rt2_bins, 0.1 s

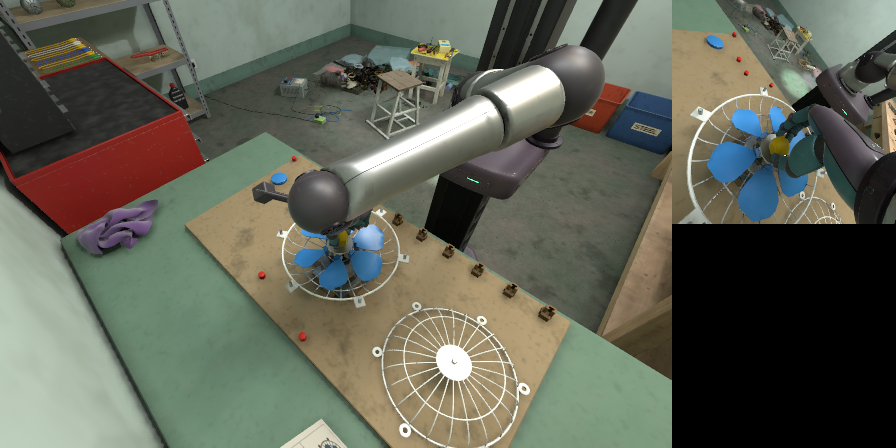R 533 -6 157, 0 -1 -100, -90 -43 0, 24, tips 16 27 124, 24 66 125, 6 66 126, -11 43 56, -22 42 51. Base. Camera 795 263 626, -45 -48 -76, -70 71 -3

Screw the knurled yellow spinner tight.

0 129 128 128 128 128 128 232 128 128 128 128 128 128 128 128 128 128 128 128 128 128 128 128 128 128
